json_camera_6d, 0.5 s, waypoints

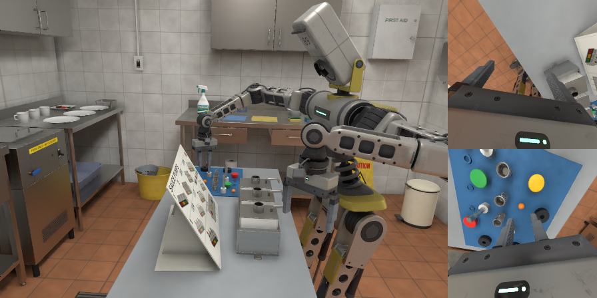R -93 71 1518, -3 96 28, -91 10 -41, 34. L 202 165 775, -3 96 28, -67 -23 70, 110. Base. Camera 607, 2 -96 -29
{"right": {"position": [-0.093, 0.071, 1.518], "rotation": [0.423, 0.270, -0.865, -0.906, 0.095, -0.413], "gripper": 0.034}, "left": {"position": [0.202, 0.165, 0.775], "rotation": [-0.738, 0.171, -0.652, -0.674, -0.230, 0.702], "gripper": 0.110}, "base": [0.000, 0.000, 0.000]}

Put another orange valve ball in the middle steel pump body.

{"right": {"position": [-0.092, 0.152, 1.540], "rotation": [0.423, 0.269, -0.865, -0.906, 0.097, -0.413], "gripper": 0.034}, "left": {"position": [0.202, 0.165, 0.775], "rotation": [-0.738, 0.171, -0.652, -0.674, -0.230, 0.702], "gripper": 0.110}, "base": [0.000, 0.000, 0.000]}
